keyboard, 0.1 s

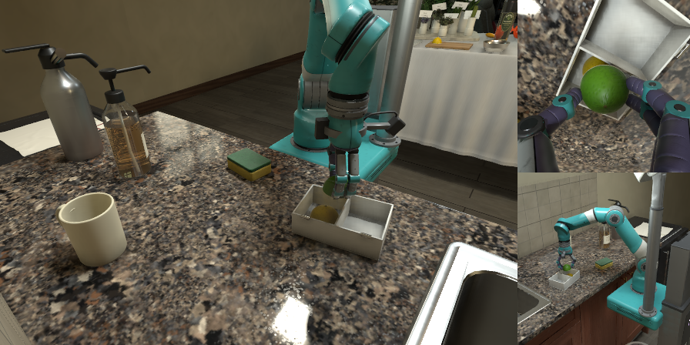R 123 299 453, 0 100 0, 4 1 -100, 39, tips 0 -27 122, 10 26 123, -10 27 123. Camera 389, -2 52 86, 100 4 0

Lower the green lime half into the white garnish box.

> d11 f3 s8 x15
